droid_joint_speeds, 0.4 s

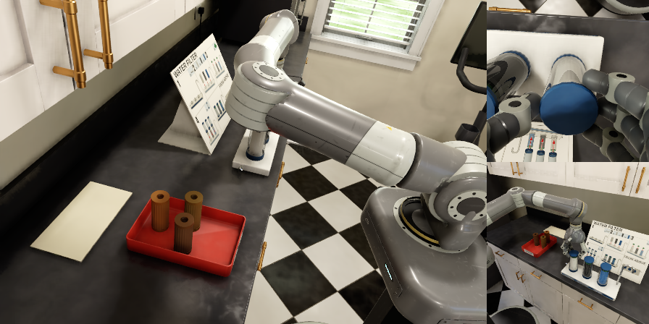R joints 10 79 -91 98 44 109 142, 342 -492 1080, 0 0 -100, 25 97 0, 54, tips 0 -38 176, 30 23 176, 0 39 179, -30 27 176. Torso joints 891. Camera 518 470 1640, -12 -79 -60, -99 4 14

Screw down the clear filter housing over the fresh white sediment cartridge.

[0.00, 0.00, 0.00, 0.00, 0.00, 0.00, 0.00, 0.58, 0.000, -0.030, 0.000, 0.000, 0.033, 0.002, 0.000, 0.024, 0.000, 0.000, 0.028, 0.002, 0.000]
